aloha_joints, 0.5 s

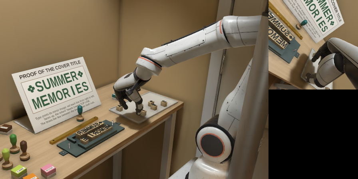R joints -3 -24 143 -51 32 19, 468 -61 69, 2 -37 -93, 100 1 2, 28, tips 21 32 177, 22 101 178, 9 62 105, -14 57 94, -30 56 84. Torso joints 372. Base. Camera -209 731 571, 60 -71 -37, -75 -66 5
[-0.044, -0.419, 2.494, -0.882, 0.566, 0.331, 0.21, 0.021, 0.032, 0.177, 0.022, 0.101, 0.178, 0.009, 0.062, 0.105, -0.014, 0.057, 0.094, -0.030, 0.056, 0.084, 0.372, 0.000, 0.000, 0.000]

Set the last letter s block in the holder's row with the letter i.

[0.337, -0.381, 2.448, -0.100, 0.415, -0.503, 0.21, 0.021, 0.032, 0.177, 0.021, 0.101, 0.178, 0.009, 0.062, 0.106, -0.014, 0.057, 0.094, -0.030, 0.056, 0.084, 0.372, 0.000, 0.000, 0.000]
